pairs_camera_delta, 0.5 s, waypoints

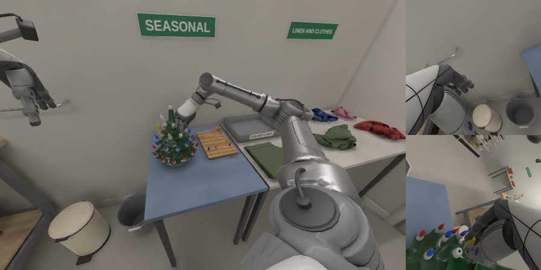R -99 -34 663, -33 61 72, -63 43 -65, 3, tips 17 41 134, 26 63 136, 7 57 134, -11 47 60. L -406 -61 344, 0 84 54, 61 43 -67, 104, tips 9 10 133, 25 -112 135, 6 -113 135, -11 -113 131. Base. Head -37 33. Camera 581, 0 -84 -55

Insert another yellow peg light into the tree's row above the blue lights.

R: position x=-2 y=+3 z=+4 rotation rx=+0.0 ry=-0.1 rz=+0.2 grip=-3 thumb thumb_x=-1 thumb_y=+6 thumb_z=-2 index index_x=-1 index_y=-8 index_z=-3 middle middle_x=+0 middle_y=+1 middle_z=+0 ring ring_x=+0 ring_y=-1 ring_z=+2 | L: position x=+1 y=+0 z=+0 rotation rx=+0.1 ry=+0.0 rz=+0.0 | base forward=+0 left=+0 turn_left=+0.0
